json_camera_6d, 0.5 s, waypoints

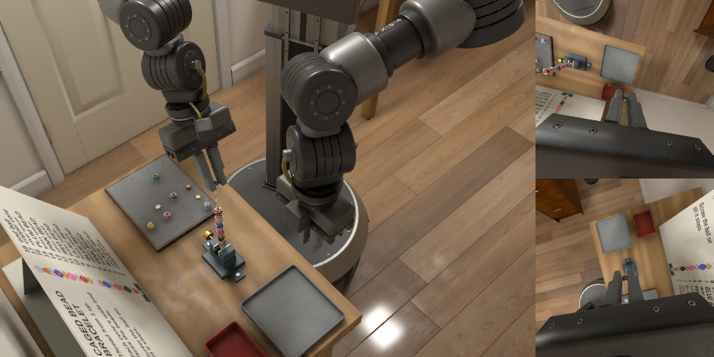R -88 3 1004, 25 82 51, -79 48 -38, 11. L 65 94 911, 0 63 78, 67 58 -46, 11. Base. Camera 1045, 0 -63 -78
{"right": {"position": [-0.088, 0.003, 1.004], "rotation": [0.557, 0.304, -0.773, -0.791, 0.478, -0.382], "gripper": 0.011}, "left": {"position": [0.065, 0.094, 0.911], "rotation": [0.743, -0.521, 0.420, 0.669, 0.580, -0.464], "gripper": 0.011}, "base": [0.000, 0.000, 0.000]}

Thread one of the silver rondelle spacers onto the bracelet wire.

{"right": {"position": [-0.089, 0.006, 1.007], "rotation": [0.558, 0.303, -0.773, -0.791, 0.477, -0.383], "gripper": 0.008}, "left": {"position": [0.066, 0.094, 0.911], "rotation": [0.743, -0.521, 0.420, 0.669, 0.580, -0.464], "gripper": 0.000}, "base": [0.000, 0.000, 0.000]}
